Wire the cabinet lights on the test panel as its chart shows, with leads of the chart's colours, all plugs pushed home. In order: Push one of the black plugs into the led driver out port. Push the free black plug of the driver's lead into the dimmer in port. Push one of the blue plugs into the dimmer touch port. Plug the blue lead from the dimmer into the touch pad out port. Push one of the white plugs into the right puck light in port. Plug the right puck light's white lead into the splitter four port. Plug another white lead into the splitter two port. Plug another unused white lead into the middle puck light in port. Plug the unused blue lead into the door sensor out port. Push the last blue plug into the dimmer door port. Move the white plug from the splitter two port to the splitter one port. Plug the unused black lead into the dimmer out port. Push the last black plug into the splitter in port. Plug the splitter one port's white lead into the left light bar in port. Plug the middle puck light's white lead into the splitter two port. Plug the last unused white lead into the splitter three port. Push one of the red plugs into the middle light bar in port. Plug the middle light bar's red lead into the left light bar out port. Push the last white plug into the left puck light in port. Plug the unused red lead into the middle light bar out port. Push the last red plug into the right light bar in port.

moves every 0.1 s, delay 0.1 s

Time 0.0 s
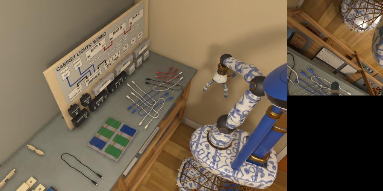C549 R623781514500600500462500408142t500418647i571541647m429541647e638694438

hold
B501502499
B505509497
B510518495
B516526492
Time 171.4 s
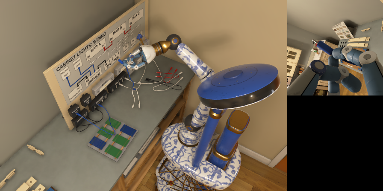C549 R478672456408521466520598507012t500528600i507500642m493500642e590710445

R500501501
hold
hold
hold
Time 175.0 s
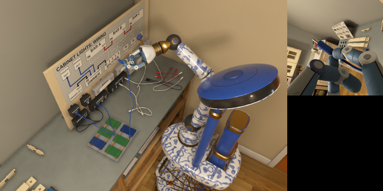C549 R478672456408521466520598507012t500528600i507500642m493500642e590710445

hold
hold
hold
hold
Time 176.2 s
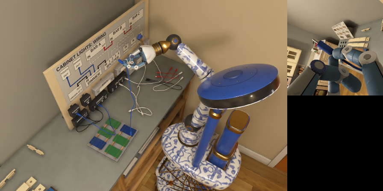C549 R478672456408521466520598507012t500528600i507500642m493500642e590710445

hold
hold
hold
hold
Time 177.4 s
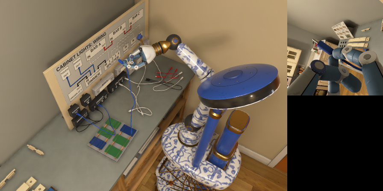C549 R478672456408521466520598507012t500528600i507500642m493500642e590710445

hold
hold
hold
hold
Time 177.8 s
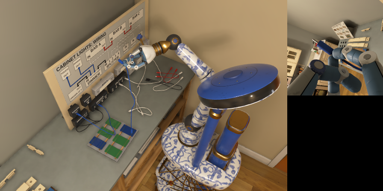C549 R478672456408521466520598507012t500528600i507500642m493500642e590710445

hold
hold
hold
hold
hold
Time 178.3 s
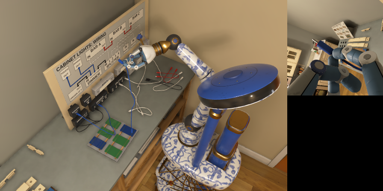C549 R478672456408521466520598507012t500528600i507500642m493500642e590710445

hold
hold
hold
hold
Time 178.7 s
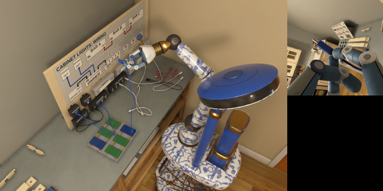C549 R478672456408521466520598507012t500528600i507500642m493500642e590710445

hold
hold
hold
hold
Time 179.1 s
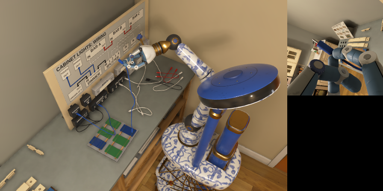C549 R478672456408521466520598507012t500528600i507500642m493500642e590710445

R498500501
R488505506
R477510512501499499500
R465512518501498498500
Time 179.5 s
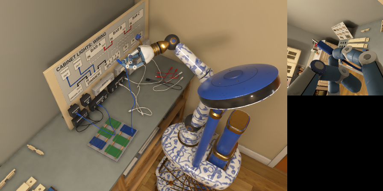C549 R475674458409521465520598507012t500528600i507500642m493500642e589710445

R459510522501498498500
R459499523501497498500
R464488520501497498500
R478489512500499499500
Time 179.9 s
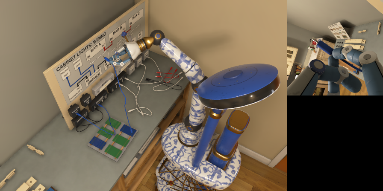C549 R457675468411526462524597511012t500528600i507500642m493500642e567709459

R492495504
hold
hold
hold
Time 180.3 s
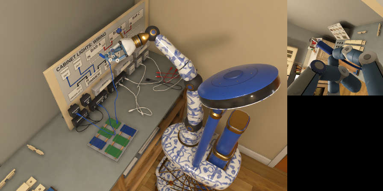C549 R455674469411526462524597510012t500528600i507500642m493500642e564710461

hold
B500501500
B500505500
B500511500
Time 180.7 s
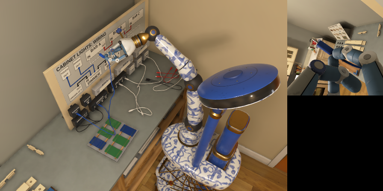C549 R455673469411526462524597510012t500528600i507500642m493500642e564710461

B500518500
B500524500
B499530500
B499535500
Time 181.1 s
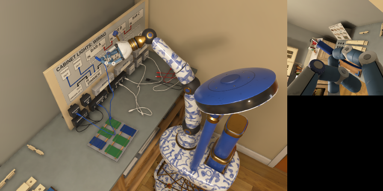C549 R449673460411526462524597510012t500528600i507500642m493500642e559710452

B499539500
B500543500
B500547500
B499550501
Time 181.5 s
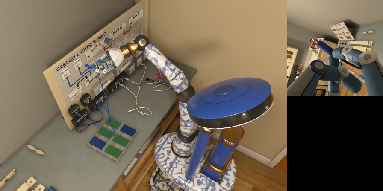C549 R439673445411526462524597510012t500528600i507500642m493500642e549710437

B499552501
B499554500
B499554500
B499553500
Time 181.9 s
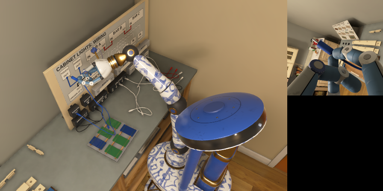C549 R427674426411526462524597510012t500528600i507500642m493500642e536710419

B500552500
B500550500
B499547500
B499544500
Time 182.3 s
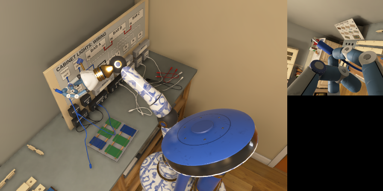C549 R415674408411526462524597510012t500528600i507500642m493500642e525710401

B499540500
B500535500
B500530501
B500524501
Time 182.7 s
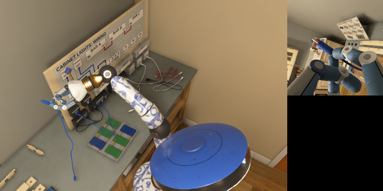C549 R406673395411526462524597510012t500528600i507500642m493500642e516710388

B499518500
B499511500
B500505500
hold
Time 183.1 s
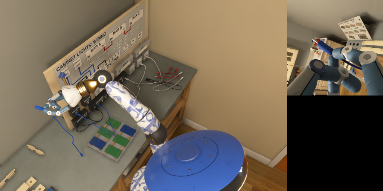C549 R404673391411526462524597510012t500528600i507500642m493500642e513710384

hold
hold
hold
hold
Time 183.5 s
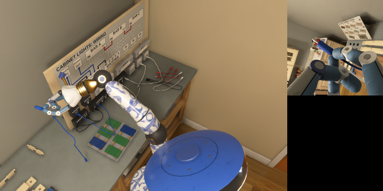C549 R404673391411526462524597510012t500528600i507500642m493500642e513710384

R501518508
R503537517500501499500
R507546525500502497500
R509547529500502494500
